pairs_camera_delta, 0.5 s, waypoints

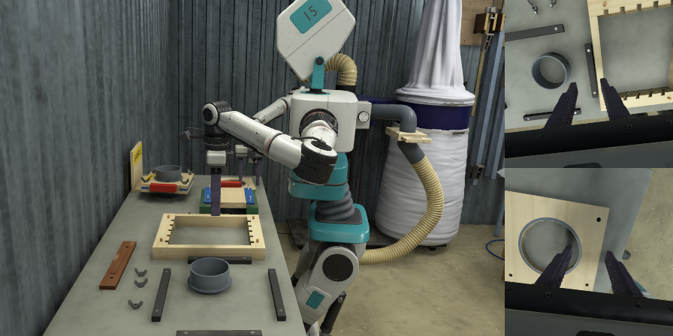R -14 65 1974, -4 96 27, 99 0 15, 64. L -100 108 1228, -3 96 27, -7 -27 96, 44. Base. Camera 608, 4 -96 -27

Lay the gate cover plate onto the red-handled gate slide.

R: position x=+0 y=+0 z=+0 rotation rx=+0.1 ry=+0.6 rz=+0.1 grip=-63 | L: position x=+0 y=+0 z=+0 rotation rx=-0.1 ry=+0.1 rz=-0.6 | base forward=+0 left=+0 turn_left=+0.0
